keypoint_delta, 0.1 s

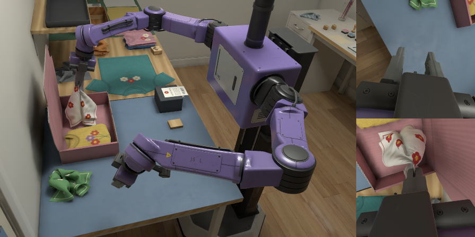R -359 704 1030, -28 96 -9, -92 -29 -27, 2. L -117 699 553, -36 87 33, 30 -23 93, 40. Base. Camera 896, 5 64 76, 100 -7 0

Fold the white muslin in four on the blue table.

R507487501485495496494496499 L500500500 B500500500
